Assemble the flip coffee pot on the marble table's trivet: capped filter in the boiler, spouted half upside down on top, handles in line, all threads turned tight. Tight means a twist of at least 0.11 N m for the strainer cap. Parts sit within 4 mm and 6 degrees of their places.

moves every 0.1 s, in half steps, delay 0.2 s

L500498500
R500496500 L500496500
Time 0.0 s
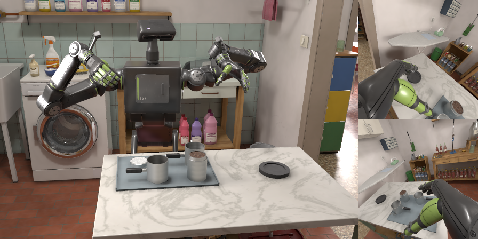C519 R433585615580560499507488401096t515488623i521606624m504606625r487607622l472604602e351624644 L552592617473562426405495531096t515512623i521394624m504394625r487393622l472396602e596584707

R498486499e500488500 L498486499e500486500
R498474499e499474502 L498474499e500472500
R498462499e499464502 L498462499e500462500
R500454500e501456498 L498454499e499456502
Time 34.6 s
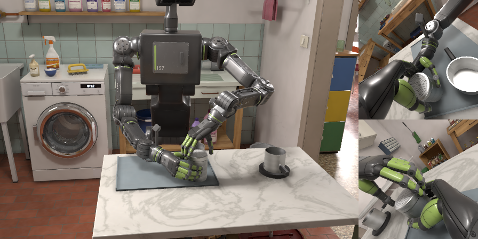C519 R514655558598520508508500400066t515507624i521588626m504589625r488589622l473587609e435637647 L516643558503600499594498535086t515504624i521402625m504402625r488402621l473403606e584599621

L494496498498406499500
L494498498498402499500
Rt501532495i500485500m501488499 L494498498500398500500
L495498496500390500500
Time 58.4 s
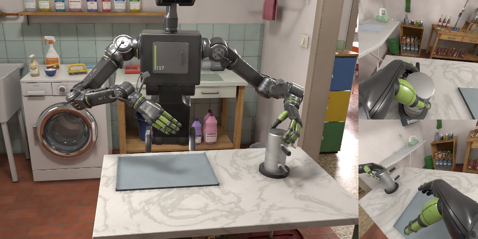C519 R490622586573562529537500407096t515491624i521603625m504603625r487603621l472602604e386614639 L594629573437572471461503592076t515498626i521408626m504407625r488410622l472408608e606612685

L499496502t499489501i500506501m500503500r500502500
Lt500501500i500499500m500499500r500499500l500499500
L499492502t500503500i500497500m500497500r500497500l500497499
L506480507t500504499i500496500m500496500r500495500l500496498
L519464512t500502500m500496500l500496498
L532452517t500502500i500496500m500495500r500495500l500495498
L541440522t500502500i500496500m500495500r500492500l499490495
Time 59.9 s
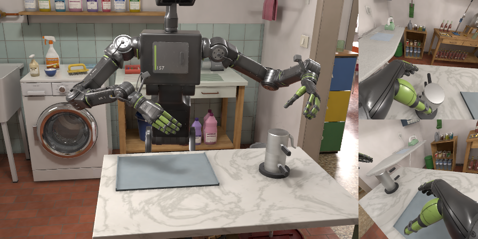C519 R490622586573562529537500407096t515491624i521603625m504603625r487603621l472602604e386614639 L611606581437572471461503592096t515508624i521397625m504397626r487396622l473399604e612602685

hold
hold
hold
hold
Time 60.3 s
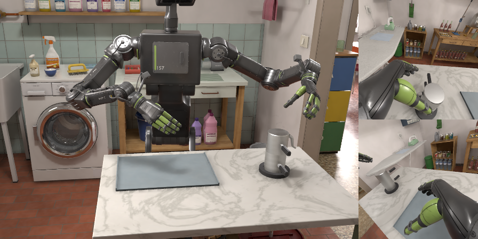C519 R490622586573562529537500407096t515491624i521603625m504603625r487603621l472602604e386614639 L611606581437572471461503592096t515509624i521397625m504397626r487396622l473399604e612602685

hold
hold
hold
hold
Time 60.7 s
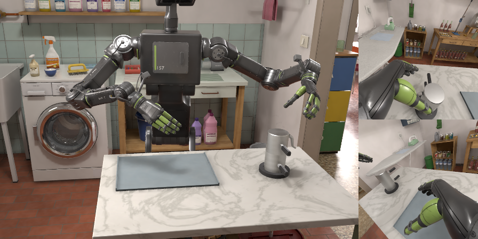C519 R490622586573562529537500407096t515491624i521603625m504603625r487603621l472602604e386614639 L611606581437572471461503592096t515509624i521397625m504397626r487396622l473399604e612602685

done
